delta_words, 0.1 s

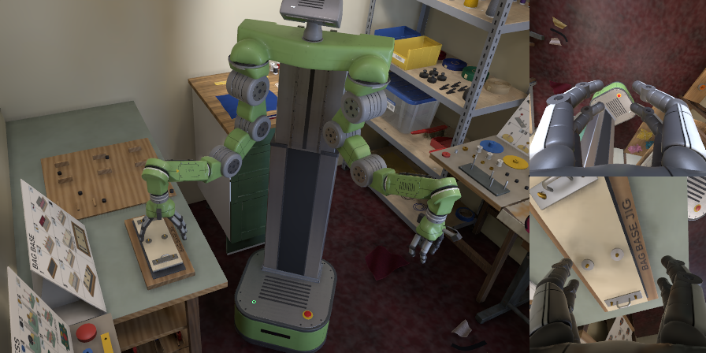R -297 1130 1160, 1 100 -5, 100 0 9, 126, tips 18 -73 147, 18 70 147, -18 71 148, -18 -71 148. L 560 1086 1068, 0 100 0, -72 0 -69, 40, tips 18 28 147, 18 -28 146, -18 -28 146, -18 28 146. Base. Camera 2031, 3 60 80, 100 -4 0

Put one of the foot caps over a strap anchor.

R right 0t500499500i500503499m500503499r500497499 L right 0 open 1i500500500m500500500r500500500 B500500500
